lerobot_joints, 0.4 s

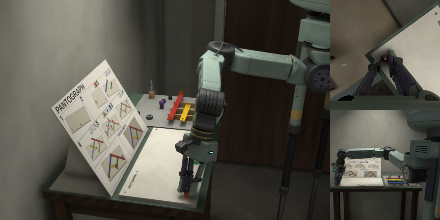R joints 39 101 -93 87 -90 75 45, 862 54 34, 29 3 -96, 8 -100 -1, 17. Torso joints 618. Base. Camera 1481 759 706, -55 -72 -42, -79 61 0
{"j1.pos": 39.1, "j2.pos": 101.2, "j3.pos": -93.2, "j4.pos": 87.1, "j5.pos": -89.9, "j6.pos": 75.0, "j7.pos": 44.5, "grip.pos": 14, "t1.pos": 618.2, "forward.pos": 0.0, "left.pos": 0.0, "turn_left.pos": 0.0}

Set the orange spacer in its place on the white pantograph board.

{"j1.pos": 39.2, "j2.pos": 101.1, "j3.pos": -93.3, "j4.pos": 87.2, "j5.pos": -90.0, "j6.pos": 74.8, "j7.pos": 44.6, "grip.pos": 0, "t1.pos": 618.2, "forward.pos": 0.0, "left.pos": -0.1, "turn_left.pos": 0.0}
